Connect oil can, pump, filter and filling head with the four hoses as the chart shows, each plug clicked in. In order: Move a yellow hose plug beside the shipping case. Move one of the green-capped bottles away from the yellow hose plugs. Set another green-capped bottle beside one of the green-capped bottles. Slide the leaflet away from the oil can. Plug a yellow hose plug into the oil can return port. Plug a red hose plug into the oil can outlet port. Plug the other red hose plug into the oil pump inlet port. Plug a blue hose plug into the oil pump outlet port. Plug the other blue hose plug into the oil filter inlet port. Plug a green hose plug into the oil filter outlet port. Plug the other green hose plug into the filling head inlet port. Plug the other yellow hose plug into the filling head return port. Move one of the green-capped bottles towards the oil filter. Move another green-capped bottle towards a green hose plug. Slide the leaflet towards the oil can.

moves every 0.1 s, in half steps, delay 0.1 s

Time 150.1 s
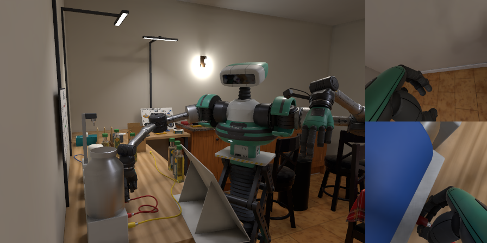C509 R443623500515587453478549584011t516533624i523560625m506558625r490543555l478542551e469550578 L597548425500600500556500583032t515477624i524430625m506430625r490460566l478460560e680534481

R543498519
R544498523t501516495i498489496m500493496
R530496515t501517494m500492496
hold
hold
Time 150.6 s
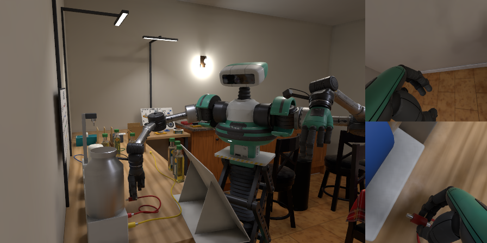C509 R450623503515587453478549584011t516533624i523560625m507558625r490543555l478542551e467550585 L597548425500600500556500583032t515477624i524430625m506430625r490460566l478460560e679534481

Rt501514496i499490497m499494498
R500500500t501513496
R491498497
R474496489i498491497
R466496484
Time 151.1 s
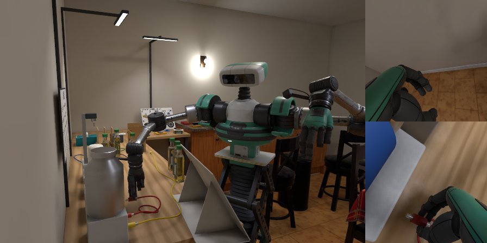C509 R447622502515587453478549584011t516532624i524559625m506558625r490543555l478542551e467550583 L597548425500600500556500583032t515477624i524430625m506430625r490460566l478460560e680534481

R469498487
R477500489t501515495i498490496m500494497
R483500492
R487498493
R487498496t502517495m500493497
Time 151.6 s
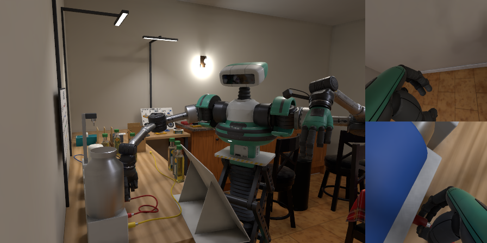C509 R442622499516587453478549584011t515532624i524559625m506558625r490543555l478542551e469550579 L597548425500600500556500583032t515477624i524430625m506430625r490460566l478460560e680534481

R490498496500502500500
Rt502518494i498490496
Rt503520493i498489496m500492496
hold
hold
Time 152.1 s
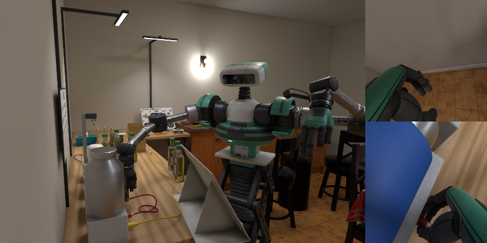C509 R442622499516587453479549584011t515533624i524559625m506558625r490543555l478542551e469550578 L597548425500600500556500583032t515477624i524430625m506430625r490460566l478460560e680534481

R491498495500504497500t504529488i497484493m499487493r500500501l500500501
R488496492501508496500t505534485i496481492m499484492
R486496489500508497500t506534484i496481491
R486498489500506500500
R483496489500504500500i497480491r500500499
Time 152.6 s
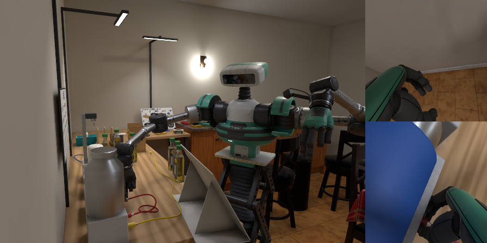C509 R441622498516587454484549586010t515534624i523559625m508559625r490543557l478542551e470550575 L598548425500600500556500583032t515477624i524430625m506430625r490460566l478460560e680534481

R480494489
R480496486t505535483i496482493m497483491l501500499
R478498485
R480498484
R483500486i496480492m502481491
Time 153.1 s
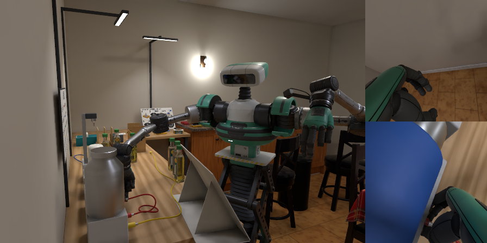C509 R440622497517587454485548586009t511536623i524561626m502561625r490543556l478542551e471550572 L598548425500600500556500583032t515477624i524430625m506430625r490460566l478460560e680534481

R483496492
R484494496
R482494499496498504500
R479496499496496504500
R480498498497496506500
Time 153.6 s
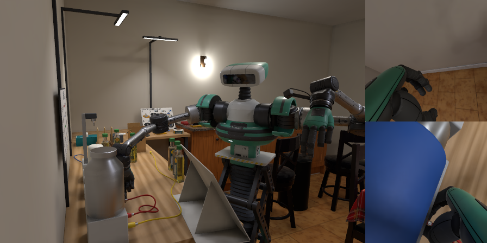C509 R439622497517587454483549586010t513537623i526561626m507562627r490543556l478542551e471550572 L598548425500600500556500583032t515477624i524430625m506430625r490460566l478460560e680534481

R480500495
hold
hold
hold
R492500500
R502500504497500503500t505525489i496484494m498483492
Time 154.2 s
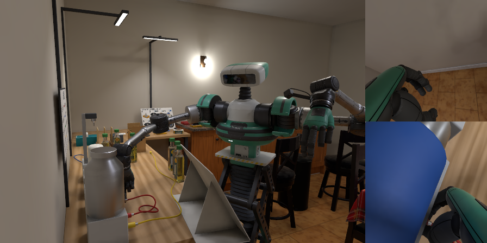C509 R440622497516587454482549585010t514536623i526561626m507561627r490543556l478542551e471550573 L598548425500600500556500583032t515477624i524430625m506430625r490460566l478460560e680534481

R502500504t501509497i498495498m499494498
R500500503t499500500i500501500m500501500
Rt499499500i500502500m501502500
Rt500499500i500502500m501503500
Rt500499500i500502500m500503500
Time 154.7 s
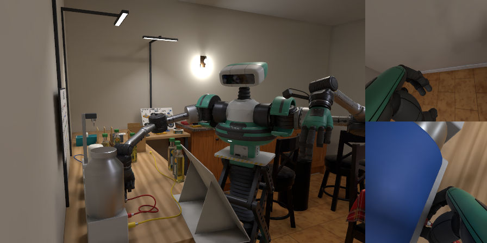C509 R440622498516587453482549585015t513533624i526563626m507563627r490543556l478542551e470550575 L597548425500600500556500583032t515477624i524430625m506430625r490460566l478460560e679534481

Rt500495500i499505500m500506500r500499502l500499501
Rt501489500i499508500m500507499r500497503l501497503
Ri498506499m500505499r500498506l500499504
Rt501494500r500499504l501498504
Rt501499500m499500499r500500503l500499505
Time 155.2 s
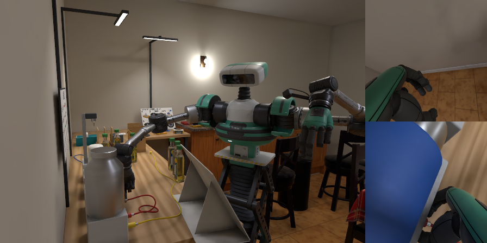C509 R440622498516587453482549585032t514523624i524570625m507571626r490540561l479540555e470550575 L597548425500600500556500583032t515477624i524430625m506430625r490460566l478460560e679534481

Rr500501504
R501498501i500499500l500500504
R503484511r500501503l500500502
R508468521r500500502
R519458524
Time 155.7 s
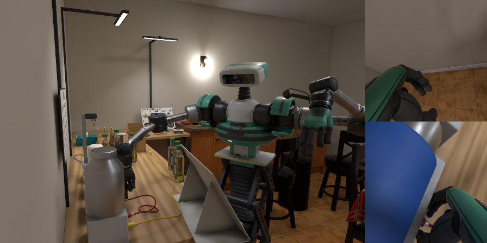C509 R440619500515587453482549585031t515524624i524569625m506570625r490541565l478539559e469549578 L597548425500600500556500583032t515477624i524430625m506430625r490460566l478460560e679534481

R532454522r500499501
R541454517
R544458514
R531472508
hold
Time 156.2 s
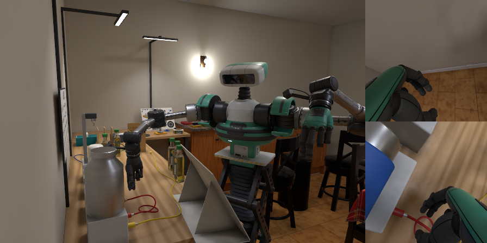C509 R449609504515587453481549585031t515524624i524569625m506570625r490540566l478539559e466545587 L597548425500600500556500583032t515477624i524430625m506430625r490460566l478460560e680534481

R503498500
hold
hold
hold
R482498524503486503500
R464498546506474508500
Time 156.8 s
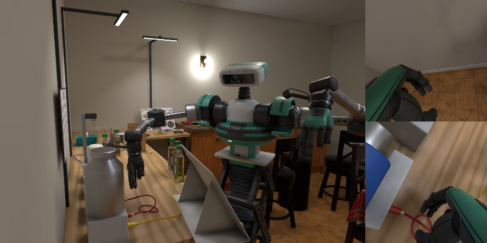C509 R450609504516587453481549585031t515524624i524569625m506570625r490540566l478539559e466545588 L597548425500600500556500583032t515477624i524430625m506430625r490460566l478460560e680534481

R459496552507466510500
R467496540507466510500
R474496530506466511500
R478498523505466513500
R482498519505464513500
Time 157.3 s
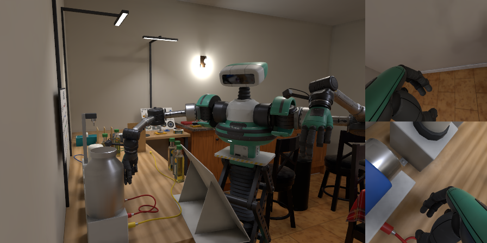C509 R441609515520591463453542578031t515524624i524569625m506570625r490540566l478539559e465543595 L597548425500600500556500583032t515477624i524430625m506430625r490460566l478460560e680534481

R483498517503464511500
R482498519502466510500
R482500519500466508500
R482500522499464510500
R484500520499466510500
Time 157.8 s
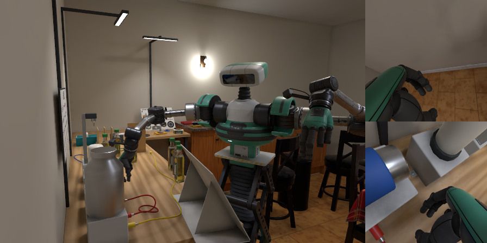C509 R436608520522593471428535559031t515524624i524569625m506570625r490540566l478539559e465542602 L597548425500600500556500583032t515477624i524430625m506430625r490460566l478460560e680534481

R489500514500478506500
hold
hold
hold
hold
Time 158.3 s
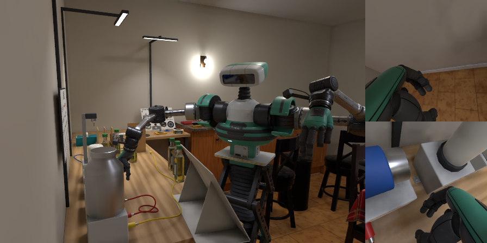C509 R435609523522594474419532549031t515524624i524569625m506570625r490540566l478539559e465542605 L597548425500600500556500583032t515477624i524430625m506430625r490460566l478460560e680534481

B498497501
B495494502
B491490503
B489487504
B486483505
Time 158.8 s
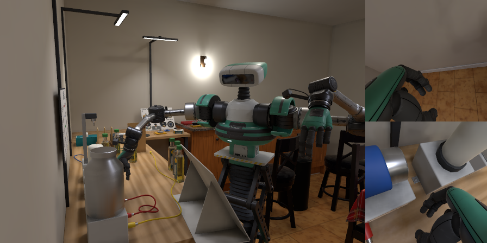C509 R434609525522594475419532549031t515524624i524569625m506570625r490540566l478539559e464542609 L597549428500600500556500583032t515477624i524430625m506430625r490460566l478460560e679534487

B484480506
B481477507
B479474508
R500500503 B477471508
B475468509
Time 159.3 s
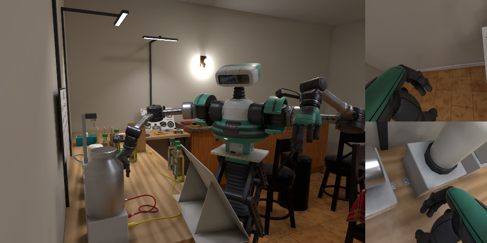C509 R431609535523594475418532547031t515524624i524569625m506570625r490540566l478539559e459542621 L597548443500600500554500584032t515477624i524430625m506430625r490460566l478460560e677534504

B472466510
B470463511
B469461511
B468459512
B466458513
